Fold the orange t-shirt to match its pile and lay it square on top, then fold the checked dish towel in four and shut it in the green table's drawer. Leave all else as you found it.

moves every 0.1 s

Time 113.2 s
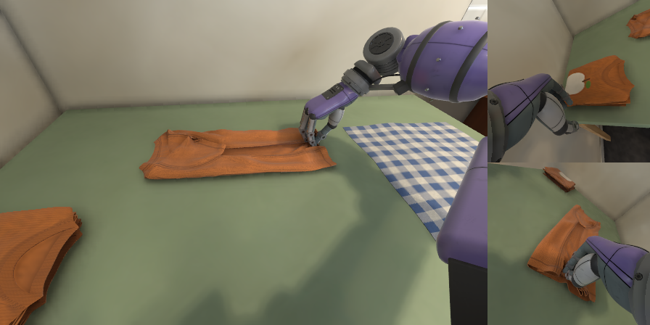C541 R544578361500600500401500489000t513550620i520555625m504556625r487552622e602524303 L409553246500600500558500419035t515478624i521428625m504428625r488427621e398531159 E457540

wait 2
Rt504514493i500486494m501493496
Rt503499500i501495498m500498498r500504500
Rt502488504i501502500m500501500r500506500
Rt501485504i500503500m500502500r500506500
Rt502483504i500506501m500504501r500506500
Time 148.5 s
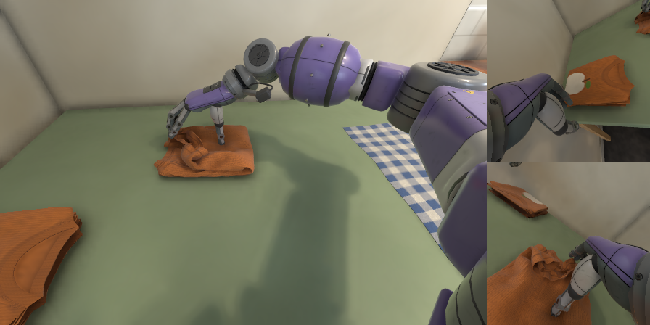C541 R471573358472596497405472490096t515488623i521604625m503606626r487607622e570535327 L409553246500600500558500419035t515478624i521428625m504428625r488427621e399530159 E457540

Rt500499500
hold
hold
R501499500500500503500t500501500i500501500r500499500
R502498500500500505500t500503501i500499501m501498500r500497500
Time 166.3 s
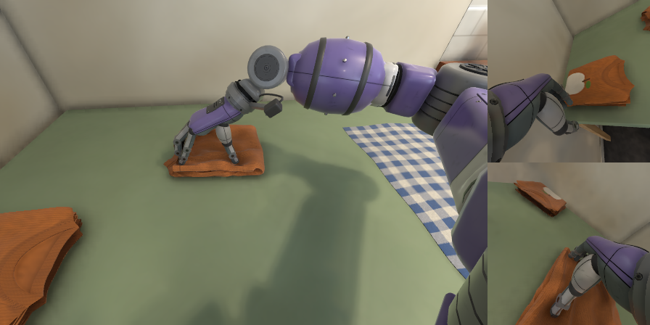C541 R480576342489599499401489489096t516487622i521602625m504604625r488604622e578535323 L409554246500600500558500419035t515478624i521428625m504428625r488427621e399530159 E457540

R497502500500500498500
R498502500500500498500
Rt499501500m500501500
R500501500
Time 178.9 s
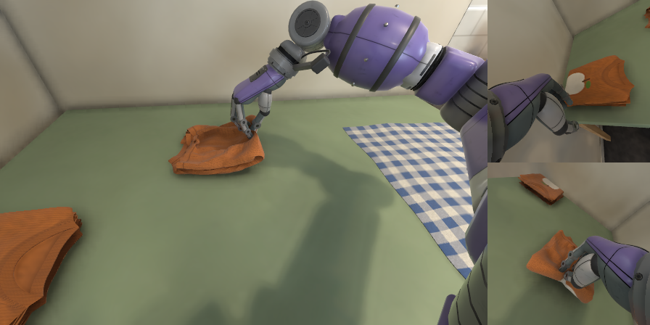C541 R503565356502600499400502493000t515547621i528551625m504555625r488552620e586532319 L409554246500600500558500419035t515478624i521428625m504428625r488427621e399530159 E457540

R490482499501500495500m501490496
R490482499500500495500t504524487
R490482499500499495500
R489483498501499495500
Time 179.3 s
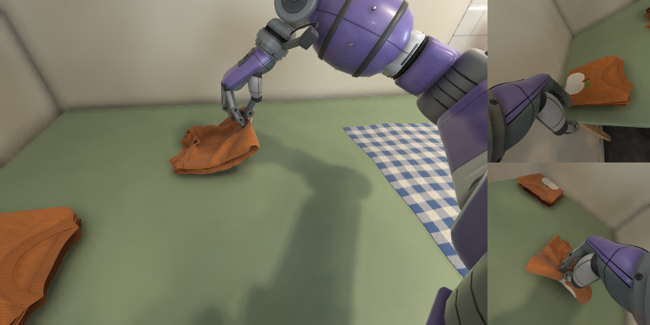C541 R500559355508600500401508492000t515547621i528551625m504555625r488552620e579531323 L409554246500600500558500419035t515478624i521428625m504428625r488427621e399530159 E457540

R488483498501499494500
R488483498500500494500
R488483499500500495500
R488484499501499495500
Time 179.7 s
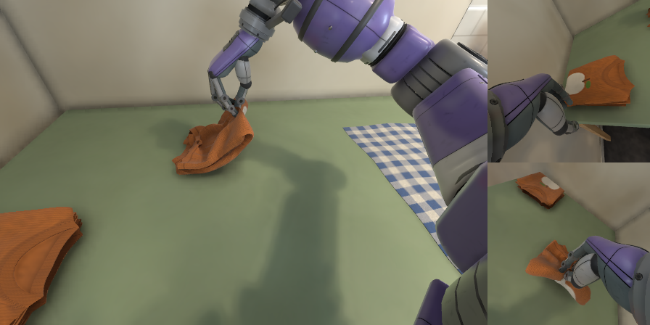C541 R495551354516599501402516492000t515547621i528551625m504555625r488552620e570530327 L409554246500600500558500419035t515478624i521428625m504428625r488427621e399530159 E457540

R488484498501499495500
R487485498500499495500t504524487
R487486498500500495500e479488506
R486486498501500495500m500489495
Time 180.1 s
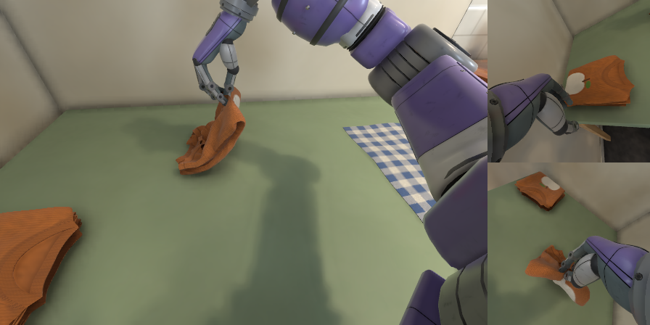C541 R490544353523597501403523491000t515547621i528551625m504556625r488552620e561526330 L409553246500600500558500419035t515478624i521428625m504428625r488427621e399530159 E457540

R485485497501499495500
R485486498501499495500
R485487498501500495500
R485487498501500495500i492486493
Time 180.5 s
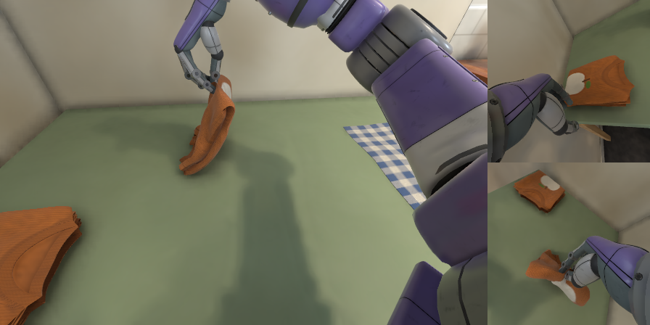C541 R484538353530595503405530491000t513548621i527550625m503556625r488552620e552521331 L409553246500600500558500419035t515478624i521428625m504428625r488427621e399530159 E457540

R484486497500499495500
R484487497500499496500i494484492
R485487497501500496500i497481491
R485487497501500496500e479483497
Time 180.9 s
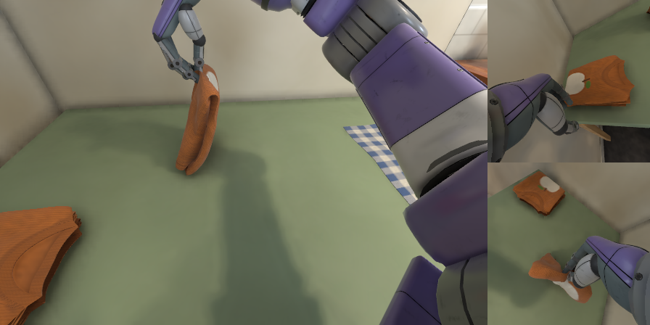C541 R478533351536593504407536490000t508549620i521553626m502558627r488553620e542517331 L409553246500600500558500419035t515478624i521428625m504428625r488427621e399530159 E457540

R485487496501500496500e480481496
R485487495501500496500t510523488e481483495
R486487495501500496500
R486487494500500496500
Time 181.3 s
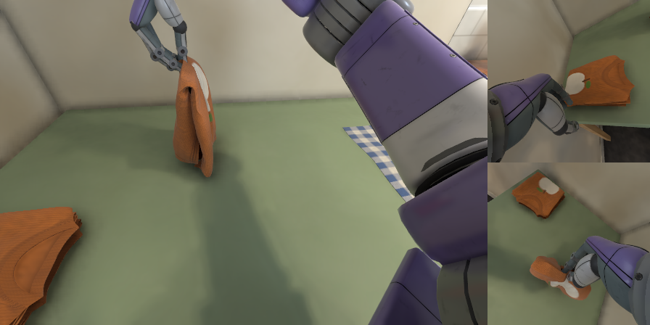C541 R472528350542591504410542491000t509549620i522552625m502559627r488553620e533510329 L409554246500600500558500419035t515478624i521428625m504428625r488427621e399530159 E457540

R486487493500500497500
R486487492500500497500
R487489492501500497500
R488490492501500497500
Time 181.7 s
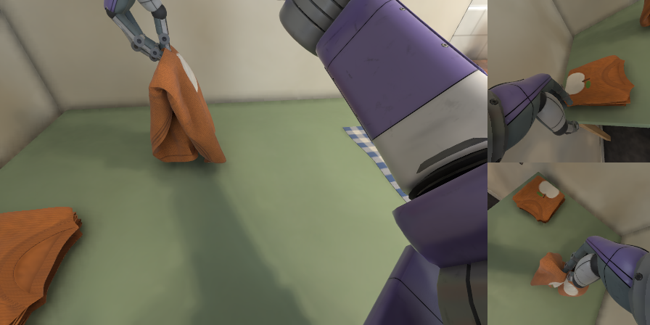C541 R467523346546589505412546491000t509549620i522552625m502559627r488553620e525506326 L409554246500600500558500419035t515478624i521428625m504428625r488427621e399530159 E457540

R491492494
R494494496500500499500
R497497498
hold
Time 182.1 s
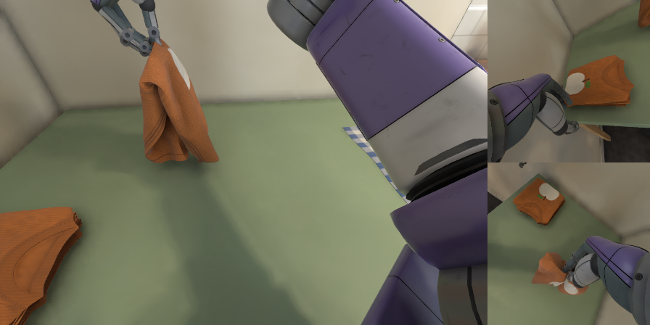C541 R464521345547588505412547491000t509549620i522552625m502559627r488553620e521504325 L409553246500600500558500419035t515478624i521428625m504428625r488427621e399530159 E457540

hold
hold
hold
hold
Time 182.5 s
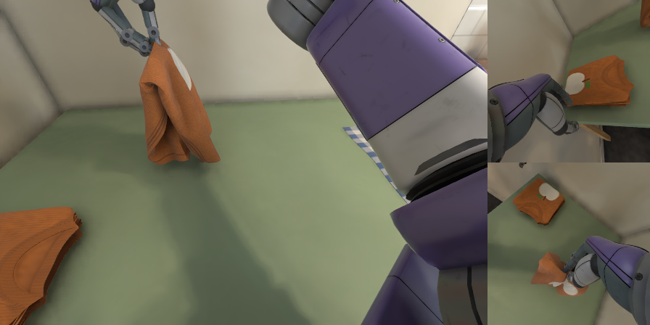C541 R464521345547588505412547491000t509549620i522552625m502559627r488553620e521504325 L409553246500600500558500419035t515478624i521428625m504428625r488427621e399530159 E457540

hold
hold
hold
hold
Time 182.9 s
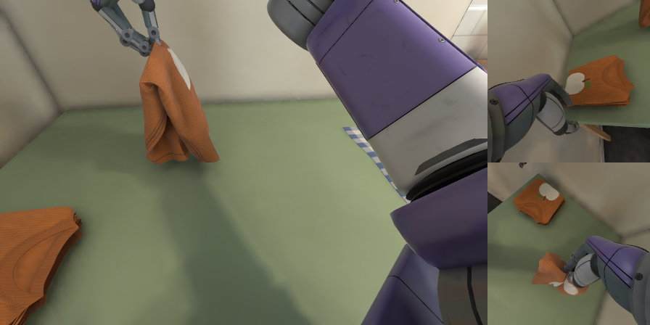C541 R464521345547588505412547491000t509549620i522552625m502559627r488553620e521504325 L409553246500600500558500419035t515478624i521428625m504428625r488427621e399530159 E457540

hold
hold
hold
hold
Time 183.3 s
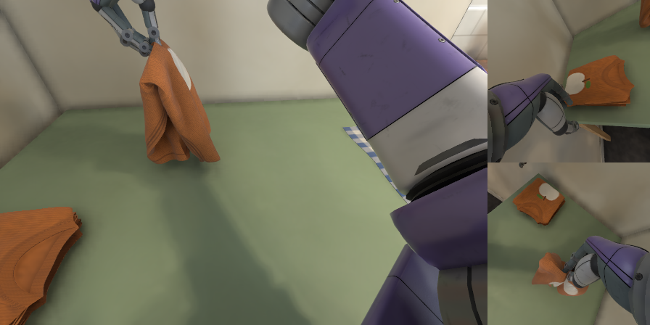C541 R464521345547588505412547491000t509549620i522552625m502559627r488553620e521504325 L409553246500600500558500419035t515478624i521428625m504428625r488427621e399530159 E457540

hold
hold
hold
hold
hold
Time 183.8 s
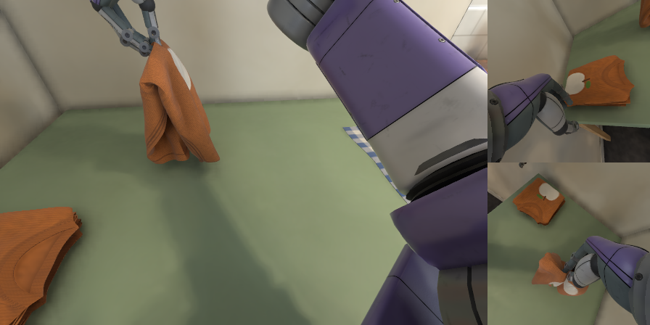C541 R464521345547588505412547491000t509549620i522552625m502559627r488553620e521504325 L409553246500600500558500419035t515478624i521428625m504428625r488427621e399530159 E457540

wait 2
E507501
E529503
E563507
E598510
